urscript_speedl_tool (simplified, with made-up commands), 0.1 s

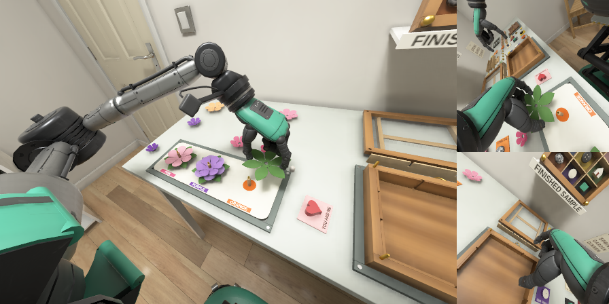R 367 193 109, 0 100 0, 51 0 86, 57, tips 15 -2 124, 15 96 125, 6 43 74, -10 40 66, -22 39 59. L 46 263 235, 0 100 0, -87 0 48, 42, tips 15 -8 125, 15 -86 126, 6 -44 68, -10 -41 61, -22 -40 55. Base. Head 31 30. Camera 1163, -10 69 72, 99 15 0

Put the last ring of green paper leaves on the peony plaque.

right: speedl(in_tool([0.000, 0.000, 0.000, 0.00, 0.00, 0.00]), a=5)
right: rq_move(103)
right: set_thumb([0.000, 0.000, 0.000])
right: set_index([0.000, 0.000, 0.000])
right: set_middle([0.000, 0.000, 0.000])
right: set_ring([0.000, 0.000, 0.000])
right: set_little([0.000, 0.000, 0.000])
left: speedl(in_tool([0.100, 0.080, 0.014, 0.00, 0.01, 0.09]), a=5)
left: rq_move(149)
left: set_thumb([0.000, 0.000, 0.000])
left: set_index([0.000, 0.000, 0.000])
left: set_middle([0.000, 0.000, 0.000])
left: set_ring([0.000, 0.000, 0.000])
left: set_little([0.000, 0.000, 0.000])
set_base([0.000, 0.000, 0.00])
set_head([0.00, 0.00])
